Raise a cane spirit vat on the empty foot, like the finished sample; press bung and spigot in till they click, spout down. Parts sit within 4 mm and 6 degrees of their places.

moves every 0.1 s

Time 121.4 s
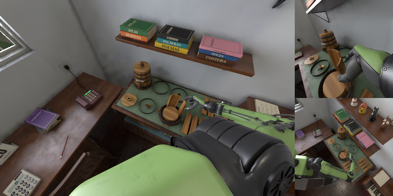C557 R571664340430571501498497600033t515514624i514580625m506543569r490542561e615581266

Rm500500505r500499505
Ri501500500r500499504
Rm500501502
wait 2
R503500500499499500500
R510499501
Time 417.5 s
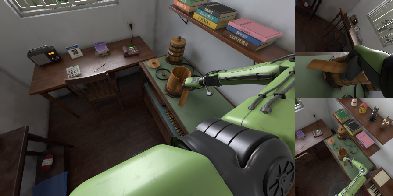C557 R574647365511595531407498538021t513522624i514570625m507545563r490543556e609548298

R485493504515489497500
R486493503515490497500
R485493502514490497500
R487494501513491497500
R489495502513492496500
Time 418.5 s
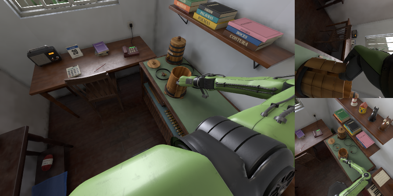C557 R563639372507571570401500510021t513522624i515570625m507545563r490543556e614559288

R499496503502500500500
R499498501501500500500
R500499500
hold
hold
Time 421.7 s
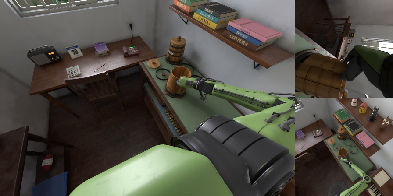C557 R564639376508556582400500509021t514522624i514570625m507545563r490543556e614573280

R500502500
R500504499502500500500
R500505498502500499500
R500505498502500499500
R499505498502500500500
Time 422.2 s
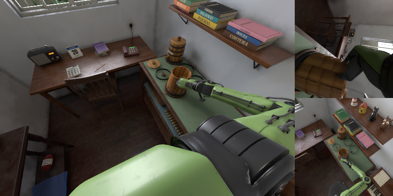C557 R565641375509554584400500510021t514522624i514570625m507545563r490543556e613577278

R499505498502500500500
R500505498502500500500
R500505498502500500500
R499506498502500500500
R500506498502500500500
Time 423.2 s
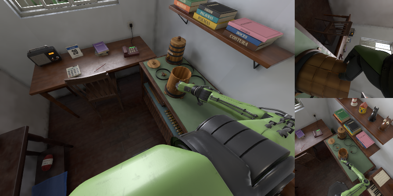C557 R564646374509548587401499511021t514522624i514570625m507545563r490543556e611586272

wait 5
Rt500510498i502490498
Rt500501500i500499500
Rt500499500i500501500
Rt500497500i500502500
Rt500497500i500503500
Rt500493500i500507500m500499502r500499502
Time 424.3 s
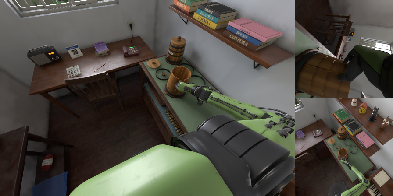C557 R564646374509548587401499511026t514518624i515574625m507545563r490543556e611586272

Rt501494500i500507500m500499506r500499505
Rm500500507r500497507
Rm500500506r500498506
Rm500500506r500499505
Ri500501500
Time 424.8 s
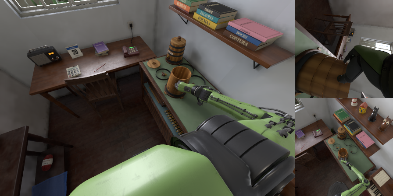C557 R564646374509548587401499511034t514513624i515580625m507544572r490540565e611586272

hold
Rr500500501
Rm500500501
R500500498499499499500
R500500494497498498500
R500498491494499496500
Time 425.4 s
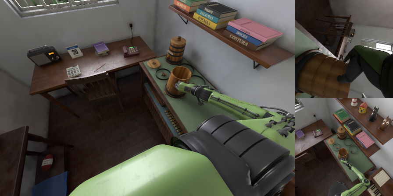C557 R564646372509550586400501509034t514513624i515580625m507544574r490540566e612584273

R499495490491500494500
R496490492490502492500
R493483497492506490500
R493479500495509489500
R496479500498510490500
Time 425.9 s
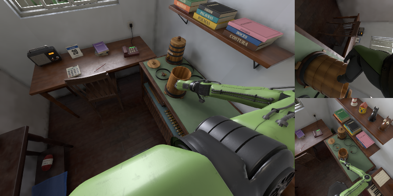C557 R563640369524559577403518516034t514513624i515580625m507544574r490540566e615564284

R499482500500509491500
R500485500501507494500
R500490500501505496500
hold
hold
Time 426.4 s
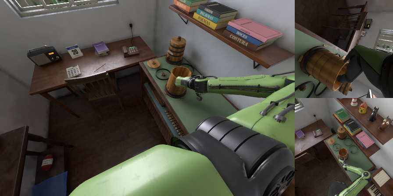C557 R563633369539555574408528527034t514513624i515580625m507544574r490540566e613556290

hold
Ri501501500
Rt500495501i502507501m499500510
Rt500486501i505516501m498508530
Rt501479499i505519500m499536546
Rt501480498i506518498m500559540
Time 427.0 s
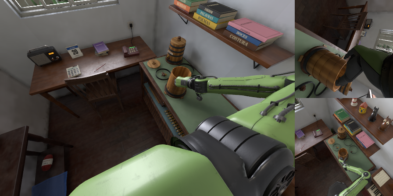C557 R563633369539555574408528527068t515497625i520598626m504561614r490540566e613556290

Ri505511498m501547522
Rm502529504
Rm501513499
hold
R502499502501501500500t500507501i500493501m500491500
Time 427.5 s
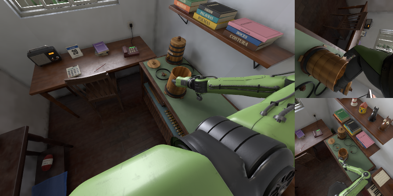C557 R563633369539555574408528527096t515488623i524606624m506606625r490540566e613556290

R507496508503503499500t500511501i500488501
R515491515505506498500t500514501i500487501m500488500
R522487521506509497500t500513500i500489500m500488500
R527484525508511497500t500512500i500489500m500488500
R531480527509514498500t500513500i500489500m500488500
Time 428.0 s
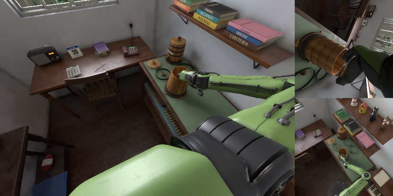C557 R575627379552545572415528544063t515508624i524586626m506584625r490540566e614559288

R532477527509515499500t500513500i500489500m500488500
R531476525509515501500t500511500i500488500m500488500
R529477522509516503500t500510500i500488500m500488500
R527478519509516504500t500509500i500489500m500495500
R525482516508514505500t500508500i500494500m500495500
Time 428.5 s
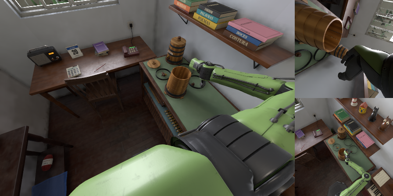C557 R593614391570538561431514571031t515524624i524569626m506569625r490540566e613564288

R521487512506511505500t500503500i500496500
R515492508504509504500t500499500m500499500
R509495505503506503500t500505499i500496499m500496499r500500499
R505497503502503502500t500502500i500499500m500499500r500500501
Rr500500501
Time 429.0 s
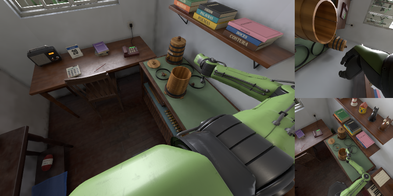C557 R599611394575539554440506579022t515528624i524565625m506565625r490540566e612568288

Ri500502500r500500501
Ri500501500
hold
B502500500
B507500502
B516500504
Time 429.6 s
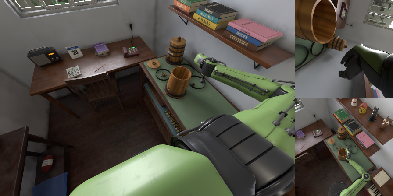C557 R599611394575539554439506579024t515528624i524566625m506566625r490540567e612568288

B525500507
B534500511
B542501514
B549501515
B554501514
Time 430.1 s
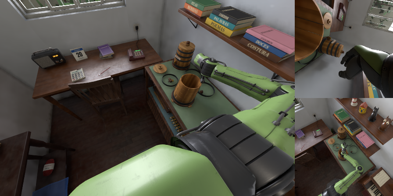C557 R599611394575539554439506579024t515528624i524566625m506566625r490540567e614568285

B559501514
B564501515
B567502516
B568502516
B569502515
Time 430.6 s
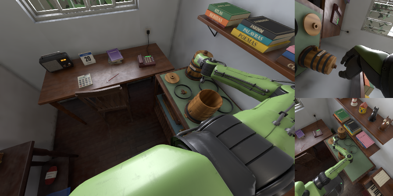C557 R599611394575539554439506579024t515528624i524566625m506566625r490540567e614568283

B568501514
B566501513
B562501513
B558501513
R500499499 B552501511
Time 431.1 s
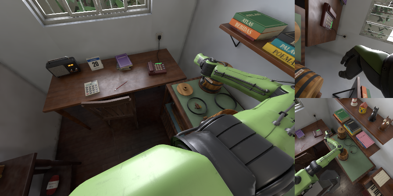C557 R599611394575539554440506579024t515528624i524566625m506566625r490540567e614568284

B546501510
B539501508
B531501505
B523501503
B514500501
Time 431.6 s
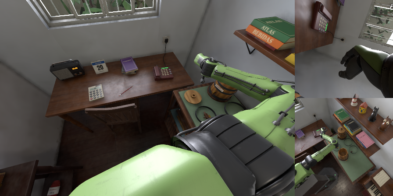C557 R599611394575539554440506579024t515528624i524566625m506566625r490540567e613568286

B505500499
B500500491
B499500478
R501499499500500500500 B500500462
R501500500 B500500449
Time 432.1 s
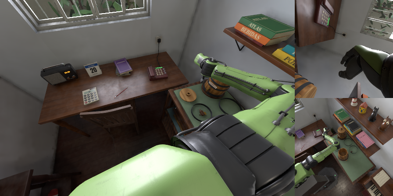C557 R599611394575539554440506579024t515528624i524566625m506566625r490540567e611568290

R501500500 B500500439
B500500433
R501499498 B500500430
B500500430
B500500433
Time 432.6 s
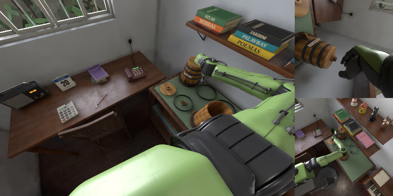C557 R600611394575539554440506579024t515528624i524566625m506566625r490540567e611566291

B500500441
R499500500 B500500451
B500500464
B500500478
R498500501
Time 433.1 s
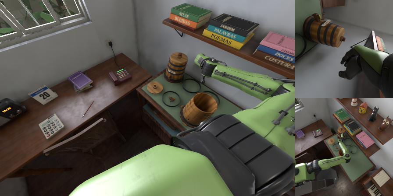C557 R599611394575539554439506579024t515528624i524566625m506566625r490540567e612567288

R497500501
hold
hold
hold
hold
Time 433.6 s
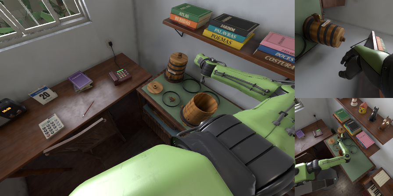C557 R599611394575539554440506579024t515528624i524566625m506566625r490540567e612568288

R500503500e500503500
R499511500e500511500
R500518500e500519500
R500523500e499525499
R500523500e499525499
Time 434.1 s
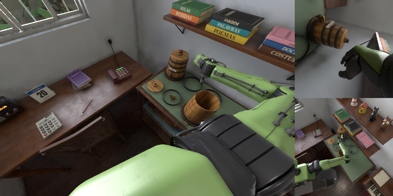C557 R599612394575539554440506579024t515528624i524566625m506566625r490540567e612568287

R500518500e501516501
R500510500e501506502
hold
hold
hold
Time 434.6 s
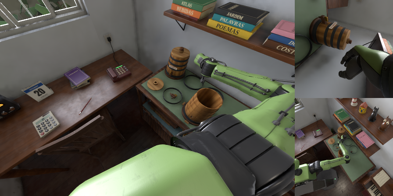C557 R599611394575539554440506579024t515528624i524566625m506566625r490540567e612568288

hold
R504500501501503502500
R510500502502506504500
R516501502502508505500
R520503502503511507500
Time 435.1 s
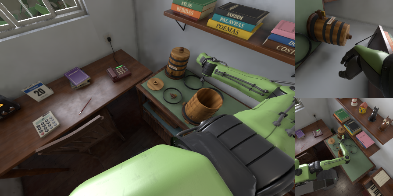C557 R605611394577542548447500585024t515528624i524566625m506566625r490540567e612569288

R523505501504513509500
R523507501504514510500
R523510500504514511500
R522512499504514511500
R520512498504514511500
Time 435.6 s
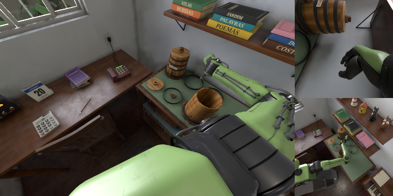C557 R617618394578555530473485595024t515528624i524566625m506566625r490540567e610577287

R518514497504515511500
R516515497504514511500
R515516497504514512500
R513516496504514511500
R510517497504514511500
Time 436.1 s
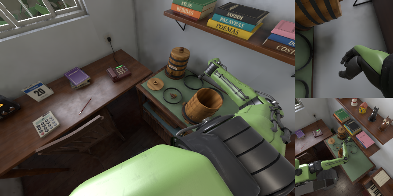C557 R625628391570570515505475597024t515528624i524566625m506566625r490540567e605586288

R508518497504513512500
R506518498504513512500
R504518498504514512500
R501518498504514512500
R499518499504513512500
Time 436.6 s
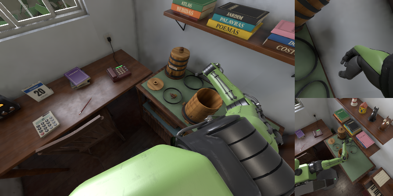C557 R627639390554584504536473589024t515528624i524566625m506566625r490540567e598594292

R497518500504513512500
R494519501503513512500
R492519501503513512500
R489519502503514512500
R486518503503514512500
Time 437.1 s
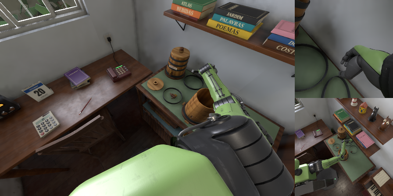C557 R622650391533594498563479575024t515528624i524566625m506566625r490540567e589599298

R481518504502513512500
R478518504502513512500
R474517505502513513500
R470516506501513513500
R465515507500512513500
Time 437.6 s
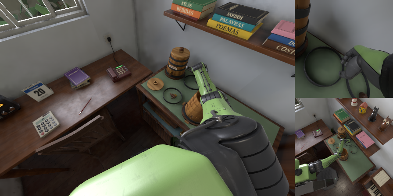C557 R607660394508600496583495556024t515528624i524566625m506566625r490540567e576601307

R462514508499512513500
R464511507499510512500
R468507506499508509500
R477504504499505506500
R486502502499503504500
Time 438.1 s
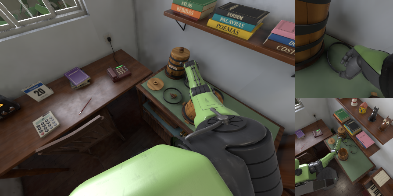C557 R590665397490599494590511542024t515528624i524566625m506566625r490540567e565599316

R494500501
hold
R500500500
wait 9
R501500500
hold
hold
